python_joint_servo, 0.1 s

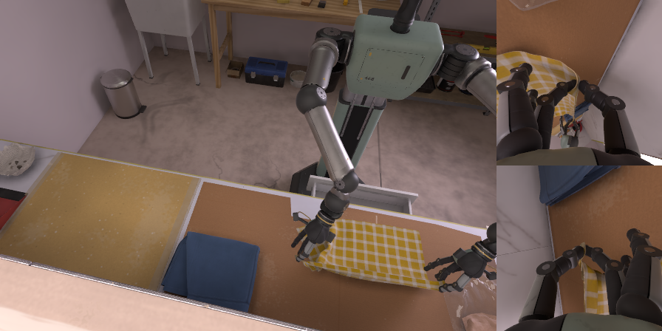R joints 94 9 -125 58 -54 -24 -31, 810 -201 960, 63 -33 -70, -75 -1 -66, 0, tips 0 -1 143, 23 78 145, 0 10 148, -23 78 145. L joints 87 39 -107 60 -30 16 -65, 801 251 972, 52 -43 -74, 82 1 57, 0, tips 0 7 145, 23 -77 145, 0 -8 148, -23 -77 146. Torso joints 789. Base. Camera 1230 -285 1979, -59 -14 -79, -23 97 1
right.servo_j([1.641, 0.160, -2.181, 1.006, -0.949, -0.418, -0.538])
right.gripper.move(0.000)
right.move_thumb(0.000, -0.001, 0.143)
right.move_index(0.023, 0.078, 0.145)
right.move_middle(0.000, 0.010, 0.148)
right.move_ring(-0.023, 0.078, 0.145)
left.servo_j([1.527, 0.674, -1.865, 1.049, -0.531, 0.286, -1.142])
left.gripper.move(0.000)
left.move_thumb(0.000, 0.007, 0.145)
left.move_index(0.023, -0.077, 0.145)
left.move_middle(0.000, -0.008, 0.148)
left.move_ring(-0.023, -0.077, 0.146)
torso.move(0.789)
base.move(0.000, 0.000, 0.000)

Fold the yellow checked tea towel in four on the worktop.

right.servo_j([1.639, 0.167, -2.170, 1.005, -0.950, -0.424, -0.550])
right.move_thumb(0.000, 0.020, 0.131)
right.move_middle(0.000, -0.028, 0.122)
left.servo_j([1.531, 0.678, -1.864, 1.053, -0.534, 0.285, -1.141])
left.move_thumb(0.000, -0.017, 0.130)
left.move_index(0.023, -0.077, 0.146)
left.move_middle(0.000, 0.030, 0.122)
torso.move(0.787)
